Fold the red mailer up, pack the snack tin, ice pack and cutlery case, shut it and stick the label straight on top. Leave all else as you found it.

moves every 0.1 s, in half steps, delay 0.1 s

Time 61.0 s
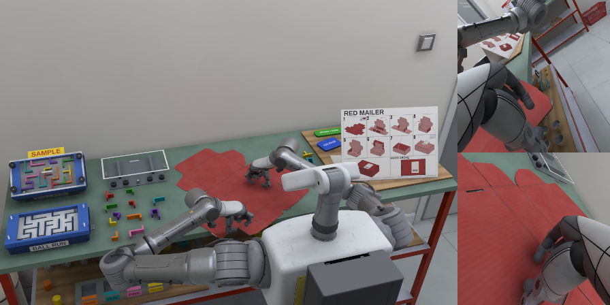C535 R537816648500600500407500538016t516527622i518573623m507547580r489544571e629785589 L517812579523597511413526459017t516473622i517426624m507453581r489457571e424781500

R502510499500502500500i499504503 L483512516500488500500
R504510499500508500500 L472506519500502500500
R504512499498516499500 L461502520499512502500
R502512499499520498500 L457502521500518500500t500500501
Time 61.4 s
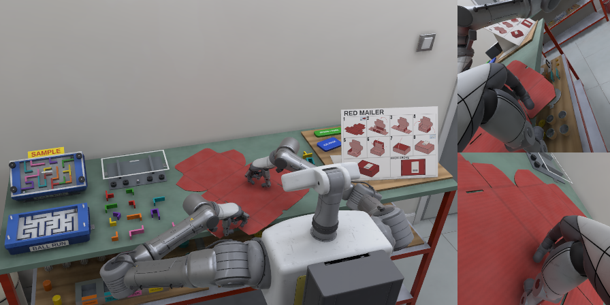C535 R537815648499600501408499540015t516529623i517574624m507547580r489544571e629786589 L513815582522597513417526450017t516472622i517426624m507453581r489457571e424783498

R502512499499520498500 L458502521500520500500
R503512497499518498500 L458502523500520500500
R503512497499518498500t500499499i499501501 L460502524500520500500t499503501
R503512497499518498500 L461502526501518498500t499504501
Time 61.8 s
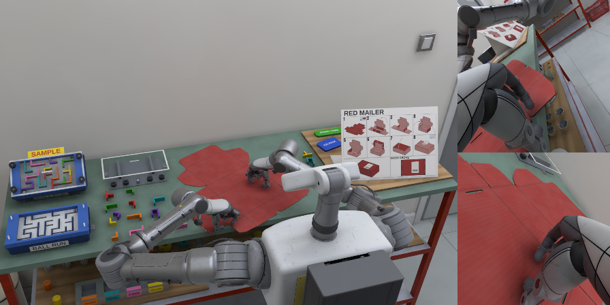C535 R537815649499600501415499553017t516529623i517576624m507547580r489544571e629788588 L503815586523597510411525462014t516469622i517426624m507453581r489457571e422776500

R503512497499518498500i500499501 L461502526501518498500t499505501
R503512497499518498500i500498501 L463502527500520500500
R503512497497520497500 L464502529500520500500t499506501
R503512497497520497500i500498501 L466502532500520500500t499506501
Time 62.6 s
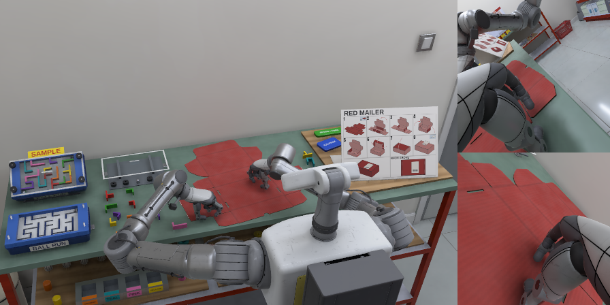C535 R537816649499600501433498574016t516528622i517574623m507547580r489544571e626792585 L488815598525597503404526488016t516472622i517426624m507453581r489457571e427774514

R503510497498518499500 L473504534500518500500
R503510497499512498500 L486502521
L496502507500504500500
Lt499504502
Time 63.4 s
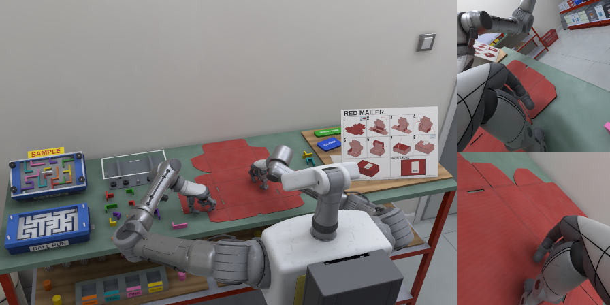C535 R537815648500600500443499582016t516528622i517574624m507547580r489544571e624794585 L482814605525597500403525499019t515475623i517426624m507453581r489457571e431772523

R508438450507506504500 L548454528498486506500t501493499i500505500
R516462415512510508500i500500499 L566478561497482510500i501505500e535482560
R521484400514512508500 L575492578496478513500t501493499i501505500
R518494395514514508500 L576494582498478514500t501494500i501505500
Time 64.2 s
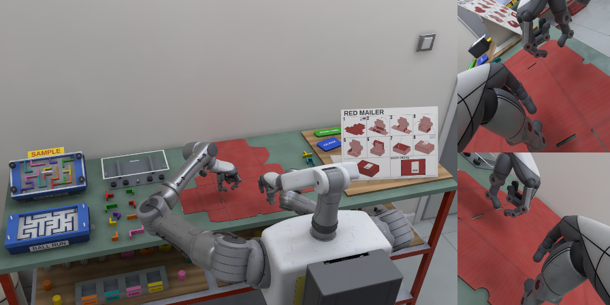C535 R542805614490597520457477588016t516528622i517574624m507547580r489544571e631808573 L508806632510599500405510471002t517462623i518435624m507453580r489457571e446765544

R505530460503504503500 L575502580500478513500t501494500i501506500
R502512486 L573514573500480513500t501494500i501506500e593478558
R501502496 L561538555502488509500t500498499i500502499
L546554534t501493497i501507496m500500498r500499499
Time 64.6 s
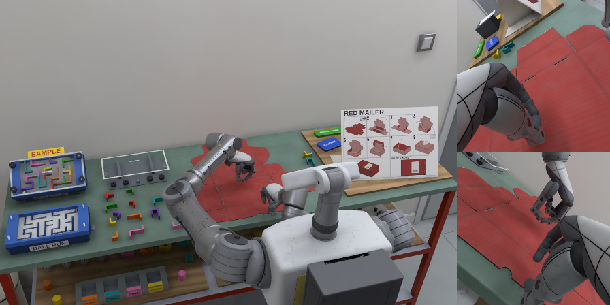C535 R543809607489597523460474588016t516528622i517574624m507547580r489544571e633814566 L523808648501600499410500457000t519456623i520442625m507453580r489457571e465760558

L523550513502498501500t502485493i503515491m500500497r500500497
L506534500t502483493i503517491m500500496
L499528496t501490496i502510495m500500496r500500497
L499534496t502483493i503515492r500500497
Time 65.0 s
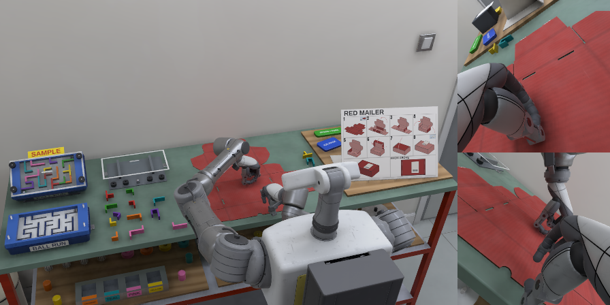C535 R543809607489597523460474588016t516528622i517574624m507547580r489544571e633814566 L528816652501600500410501456000t519454621i520444622m507453577r489457569e475763561

L499536496499500502500t503478489i504520488m500500497r500500497
Lt503477490m500500497r500499497
Lt503478490m500500497r500499497
Lt503478491i504519490m500500497r500499497
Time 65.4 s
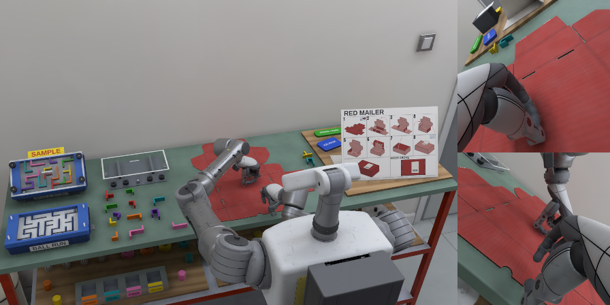C535 R543809606489597523460474588016t516528622i517574624m507547580r489544571e633814566 L528816652501600501410501456000t519454620i520445621m507453573r489456565e475763561

Lt499504502i499497503m500500508r500501507
Lt500500502i500500503
hold
R499500502 Lt499501503
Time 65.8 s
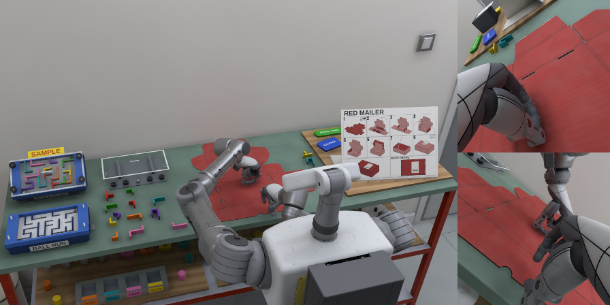C535 R543809607489597523460474588016t516528622i517574624m507547580r489544571e633814566 L528817652500600500410501456000t519456620i520445620m507453579r489457570e476763561

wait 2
Li499499503
hold
R499506502
R499516502
R498524501e510504495 Lt499502502i499497503
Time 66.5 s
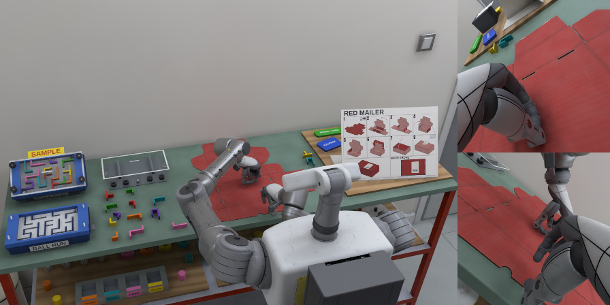C535 R543810607489597523460474588016t516528622i517574624m507547580r489544571e633814566 L529816652500600500410501456000t519457620i520446620m507453580r489457571e476763561

R497528503 Lt500494498i501505498m500500497r500500498
R499522504 Lt501486495i503512493r500500497
R500510500 Lt501482493i503516491m500500496
R498502508 Lt501482494m500500497r500500497
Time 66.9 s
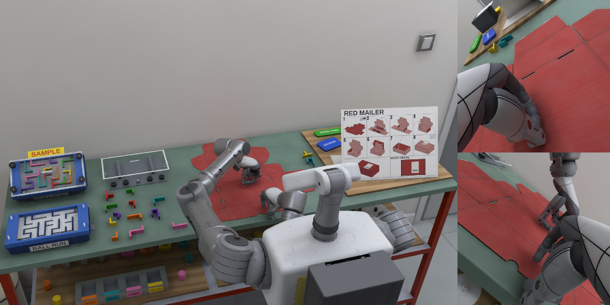C535 R543815607489597523460474588016t516528622i517574624m507547580r489544571e635815564 L529817652500600500410500456000t519457619i520446619m507453578r489457569e476763561

R494500521 Lt501483494i503515492m500500497r500500497
R491500524t500499501 Lt501483494m500500497r500500497
Lt501483494m500500497r500499497
R500500508t501505501 Lt501483494m500500497r500499497
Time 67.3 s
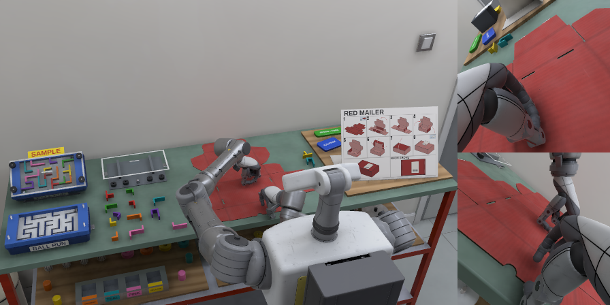C535 R542815610489597523460475588021t515523622i517574624m507547580r489544571e634814565 L528817652500600500410500456000t519456619i521446619m507453574r489457566e476763562

R500496508501500498500t501507500 Lt501483494m500500497r500499497
R500490508499500498500t501508500 Lt501483494m500500497r500499497
R500484508496500499500t502510499 Lt501483494m500500497
R499478510494500498500t502511498 Lt501483494m500499497r500499498
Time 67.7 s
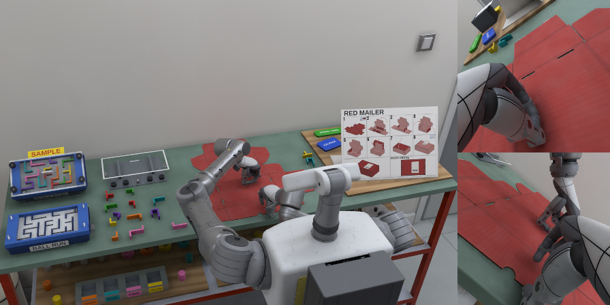C535 R541814611490597522460476588023t515521624i517574624m507547580r489544571e633814566 L528817652500600500410500456000t519456619i521446619m507453571r489455562e476763562

R498472514491500495500t502513497 Lt501483494r500498499
R496464522489500495500t503514497 Lt501483494
R493460531486500492500t503516496 Lt501483494
R493456531486500492500t503517496 Lt501483494
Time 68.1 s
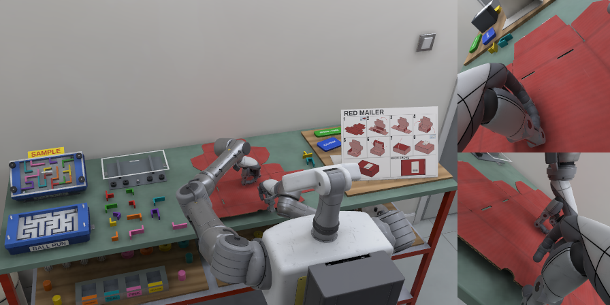C535 R541808612493599515460483590024t515520624i517574624m507547580r489544571e629810571 L528817652500600500410500456000t519456619i521446619m507452568r489453560e476763562

R493454523489500495500t504519495e474458538 Lt501483494
R503472490498498499500t502513497 Lt501483494
R517500442509498505500t499496501 Lt501483494
R521540435518500509500t498491502 Lt501483494
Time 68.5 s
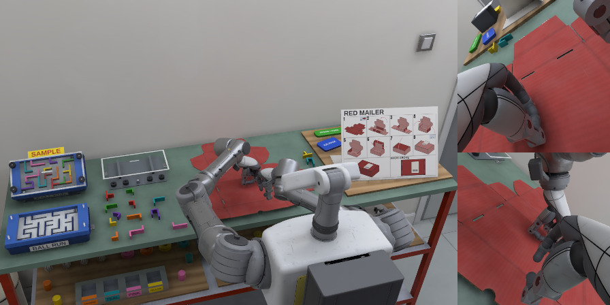C535 R541800615497600508459491591007t518537620i517574624m507547580r489544571e624803577 L528817652500600500410500456000t519456619i521446619m507452568r489453560e476763562

R511580464524500511500 Lt501483494
R501580488521500508500 Lt501483494
R499542498 Lt501483494
Lt501483494
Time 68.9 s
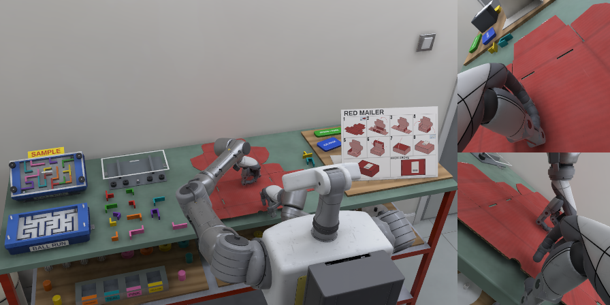C535 R543813606490597523460475588015t516529622i517574624m507547580r489544571e634815565 L528817652500600500410500456000t519456619i521446619m507452568r489453560e476763562

R499502502500500500500 Lt501483494
Lt501483494
R500500500 Lt501483494
Lt501483494
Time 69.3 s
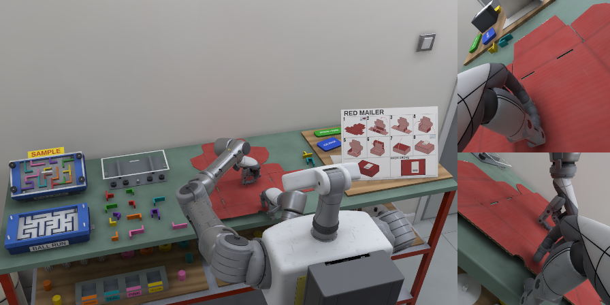C535 R543814606490597524460474588015t516528622i517574624m507547580r489544571e635815564 L528817652500600500410500456000t519456619i521446619m507452568r489453560e476763562

Lt501483494
R499500498 Lt501483494
Lt501483494
Lt501483494
Lt501483494
Lt501483494
R503500505 Lt501483494
R514500529e522488511 Lt501483494
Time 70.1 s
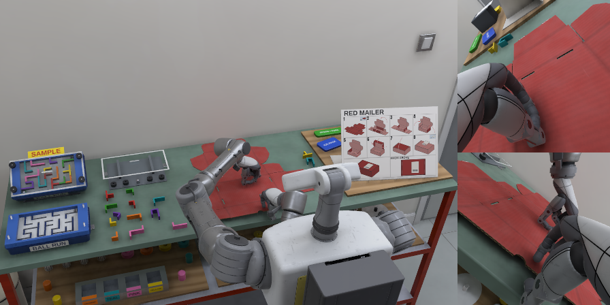C535 R543814606490597524460474588015t516528622i517574624m507547580r489544571e635815564 L528817652500600500410500456000t519456619i521446619m507452568r489453560e476763562

R525502549e535480514 Lt501483494
R519502537499498502500e525488507 Lt501483494
R510498515t500501500e514496502 Lt501483494
R524490509502500501500 Lt501483494
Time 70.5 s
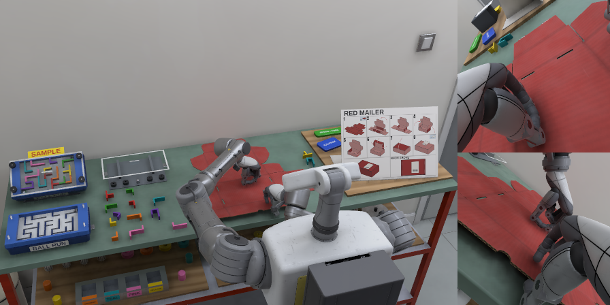C535 R546814613489597523460474588017t516527622i517574624m507547580r489544571e640813566 L528817652500600500410500456000t519456619i521446619m507452568r489453560e476763561

R544478515504500501500 Lt501483494
R548468522508500502500t500501500 Lt501483494
R537460531509500505500 Lt501483494
R516454540513500506500 Lt501483494
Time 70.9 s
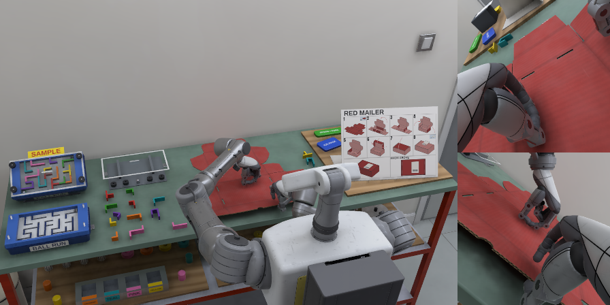C535 R554810616488596526460471587017t516527622i517574624m507547580r489544571e647811566 L528817652500600500410500456000t519456619i521446619m507452568r489453560e476763562

R496454549515500506500 Lt501483494
R486464556513500506500t501504499e493478523 Lt501483494
R482478563511500505500t501505499e489480524 Lt501483494
R480494567506500502500t501506499e483482524 Lt501483494
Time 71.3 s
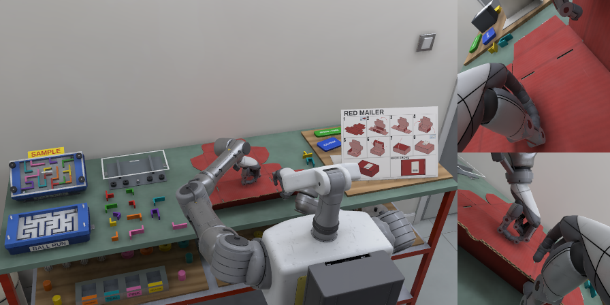C535 R555801626483592535462461584020t515524623i517574624m507547580r489544571e648807569 L528817652500600500410500456000t519456619i521446619m507452568r489453560e476763562

R478510569498500499500t501506499e476482526 Lt501483494
R479524567491500495500t501506500 Lt501483494
R481532557489500495500t501507499 Lt501483494
R488524534 Lt501483494
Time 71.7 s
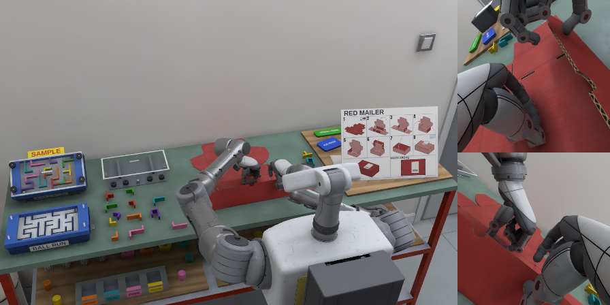C535 R551802641484593534461463584018t516526622i517574624m507547580r489544571e644802575 L528817652500600500410500456000t519456619i521446619m507452568r489453560e476763562

R496508507t501507499 Lt501483494
R506492479505500504500 Lt501483494
R513472454509498505500t502509500 Lt501483494
R522454440500492500500t501506500 Lt501483494
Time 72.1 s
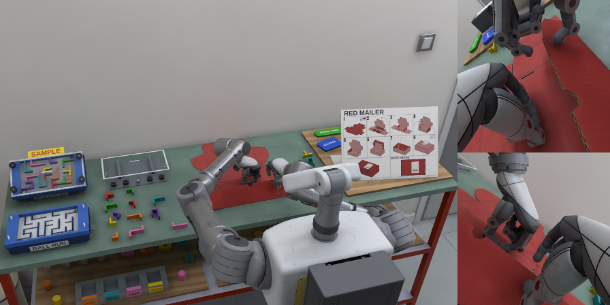C535 R550803642485593533461464585015t516528622i517574624m507547580r489544571e643802575 L528817652500600500410500456000t519456619i521446619m507452568r489453560e476763562

R530448438488486492500 Lt501483494
R547462453482480489500t500501500e556452516 Lt501483494
R565482471483474487500t500498501 Lt501483494
R578498483485472487500t499495501 Lt501483494
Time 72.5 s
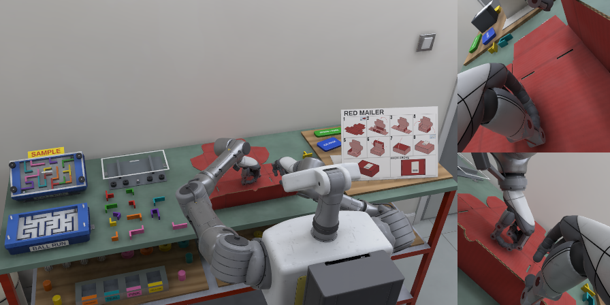C535 R557794630485595527452470582010t517534622i517574624m507547580r489544571e652797576 L528817652500600500410500456000t519456619i521446619m507452568r489453560e476763562

R584512491487474488500t499495501 Lt501483494
R585530502492484493500t499496500 Lt501483494
R577540508497494497500 Lt501483494
R546530507499498498500 Lt501483494
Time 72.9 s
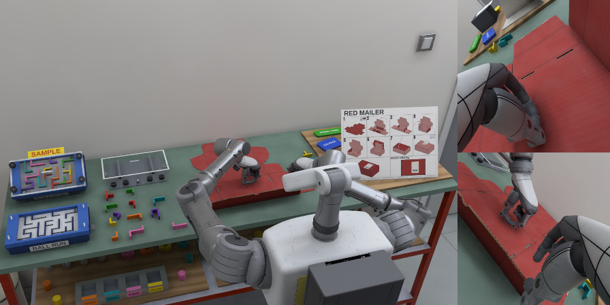C535 R575797628489598516437480575015t516529623i517574624m507547580r489544571e671790571 L528817652500600500410500456000t519456619i521446619m507452568r489453560e476763561

Lt501483494
R498502499 Lt501483494
R498500499 Lt501483494
R498506501 Lt501483494
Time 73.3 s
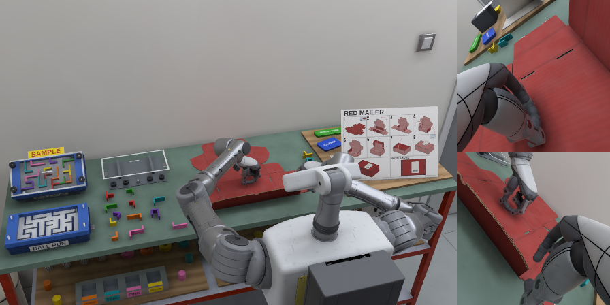C535 R581801629490598516436481574016t516528622i517574624m507547580r489544571e676790567 L528817652500600500410500456000t519456619i521446619m507452568r489453560e476763561

R487534509502500501500 Lt501483494
R473560515 Lt501483494
R456540514502500501500 Lt501483494
R444506515502498501500 Lt501483494
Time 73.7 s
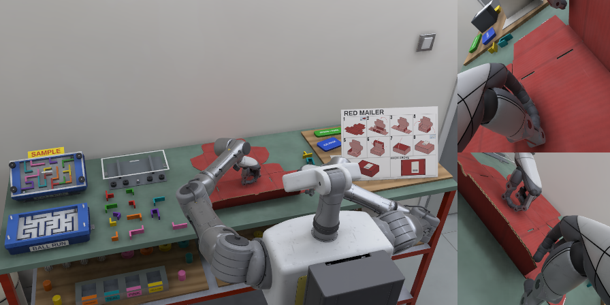C535 R579808631489598516436481574016t516528622i517574624m507547580r489544571e674794565 L528817652500600500410500456000t519456619i521446619m507452568r489453560e476763562

R452488522501486498500 Lt501483494
R469486528501472498500 Lt501483494
R477484531501466498500 Lt501483494
R473484528501466498500 Lt501483494
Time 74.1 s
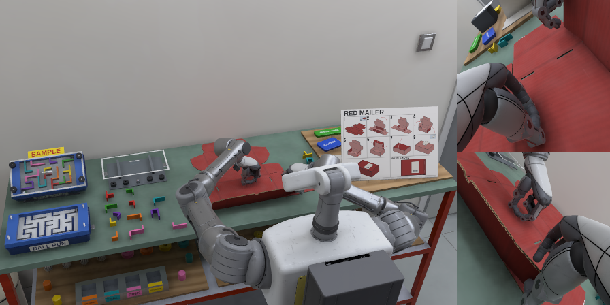C535 R569807636489598516428481567017t516527623i517574624m507547580r489544571e667792572 L528817652500600500410500456000t519456619i521446619m507452568r489453560e476763562

R466484523500464500500 Lt501483494
R459484519500464500500t500502499 Lt501483494
R455486512502464499500 Lt501483494
R453490503502464499500 Lt501483494
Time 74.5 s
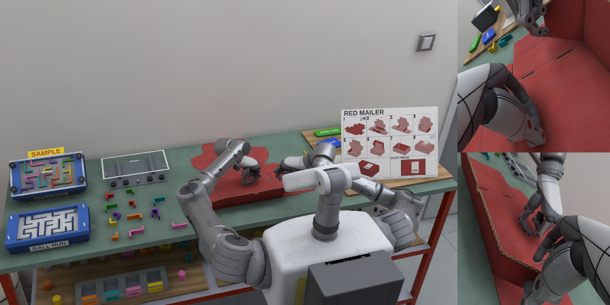C535 R562804641486598512412482545018t516526623i517574624m507547580r489544571e663783580 L528817652500600500410500456000t519456619i521446619m507452568r489453560e476763561

R453492497501466498500t500502499 Lt501483494
R455494491501466498500 Lt501483494
R456500481501464498500t500502500 Lt501483494
R457502475501464498500t500502500 Lt501483494
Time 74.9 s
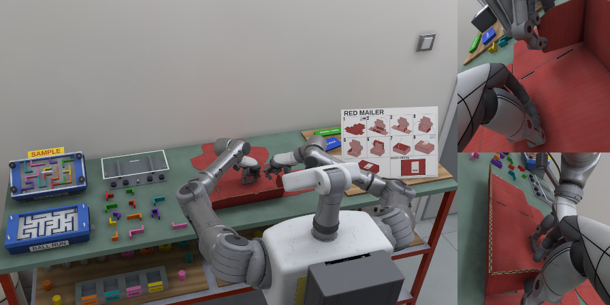C535 R552803640485598510403483519017t516527622i517574624m507547580r489544571e656778586 L528817652500600500410500456000t519456619i521446619m507452568r489453560e476763561

R461504468499464498500 Lt501483494
R467508463499466498500t500502500 Lt501483494
R474514455501474498500 Lt501483494
R477516452500482500500 Lt501483494
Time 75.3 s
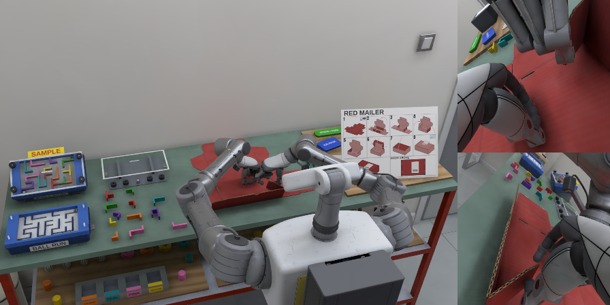C535 R544804633484599505401485492016t516528622i517574624m507547580r489544571e649776590 L528817652500600500410500456000t519456619i521446619m507452568r489453560e476763561

R488510469 Lt501483494
R498500493 Lt501483494
R511484520500508500500 Lt501483494
R520468537500516500500 Lt501483494
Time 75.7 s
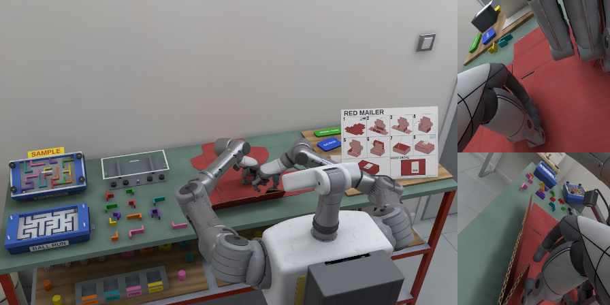C535 R541806627484599504402485484015t516529622i517574624m507547580r489544571e648777589 L528817652500600500410500456000t519456619i521446619m507452568r489453560e476763561

R529458537498524501500 Lt501483494
R531456528498532501500t500499500 Lt501483494
R533458524499534502500 Lt501483494
R530460525499534502500 Lt501483494
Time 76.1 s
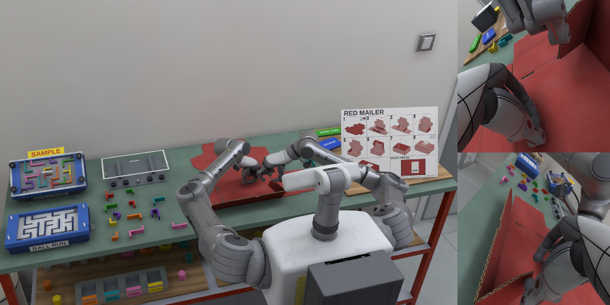C535 R547797634484599506401484502015t516529622i517574624m507547580r489544571e652773589 L528817652500600500410500456000t519456619i521446619m507452568r489453560e476763561

R524468532495534503500 Lt501483494
R517478540493534502500 Lt501483494
R515488554495536503500 Lt501483494
R517496563497534503500 Lt501483494
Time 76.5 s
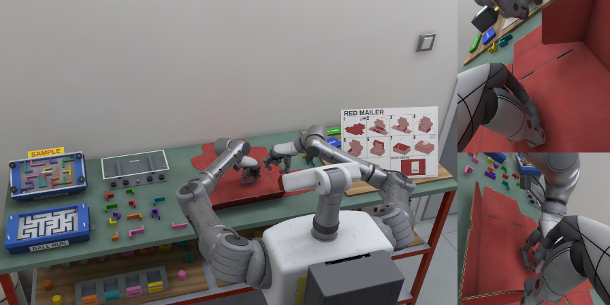C535 R553790641484598507406483528016t516528622i517574624m507547580r489544571e656771589 L528817652500600500410500456000t519456619i521446619m507452568r489453560e476763561

R519508576501532504500 Lt501483494
R522520588503532505500 Lt501483494
R523526592505532506500 Lt501483494
R521530592505532504500 Lt501483494
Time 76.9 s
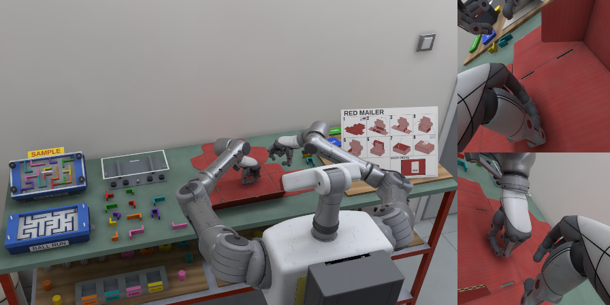C535 R558791658483598510416480551016t516528622i517574624m507547580r489544571e654772589 L528817652500600500410500456000t519456619i521446619m507452568r489453560e476763561

R521540587505530504500 Lt501483494
R516552580505530504500 Lt501483494
R513568568506528502500 Lt501483494
R509576555506524502500 Lt501483494
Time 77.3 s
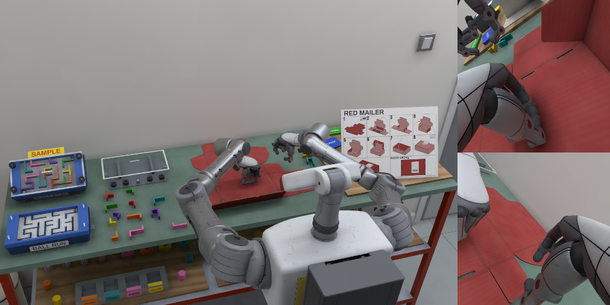C535 R562799677482597516431476568016t516528622i517574624m507547580r489544571e647776590 L528817652500600500410500456000t519456619i521446619m507452568r489453560e476763561

R504552530504516501500 Lt501483494
Lt501483494
R498504499 Lt501483494
Lt501483494
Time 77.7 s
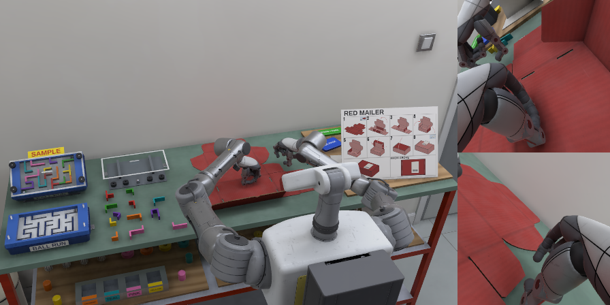C535 R564810685483597520440474576016t516528622i517574624m507547580r489544571e642782589 L528817652500600500410500456000t519456619i521446619m507452568r489453560e476763561

Lt501483494
Lt501483494
Lt501483494
Lt501483494
Lt501483494
Lt501483494
Lt501483494
Lt501483494
R496512501 Lt501483494
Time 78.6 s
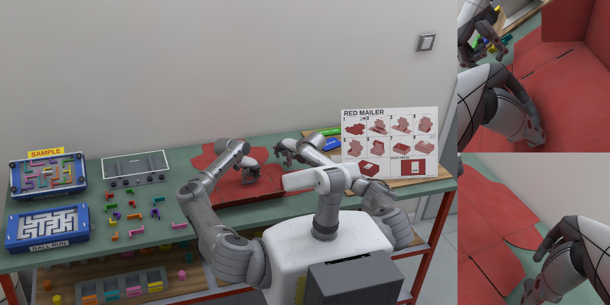C535 R564810685483597520440474576016t516528622i517574624m507547580r489544571e642782589 L528817652500600500410500456000t519456619i521446619m507452568r489453560e476763561

R494534500 Lt501483494
R496538499 Lt501483494
Lt501483494
R493506496 Lt501483494
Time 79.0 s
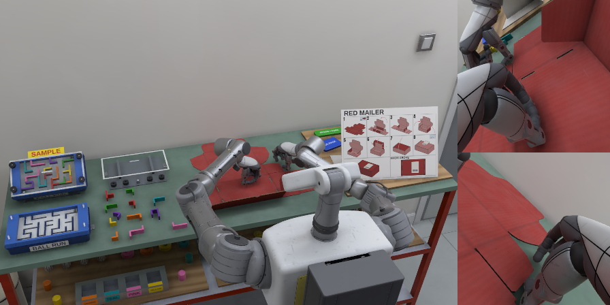C535 R563815685483597520440474575015t516529622i517574624m507547580r489544571e641784588 L528817652500600500410500456000t519456619i521446619m507452568r489453560e476763561

R481504494t500499501 Lt501483494
R479504494t500498501 Lt501483494
R481506493 Lt501483494
R483502493498500499500 Lt501483494
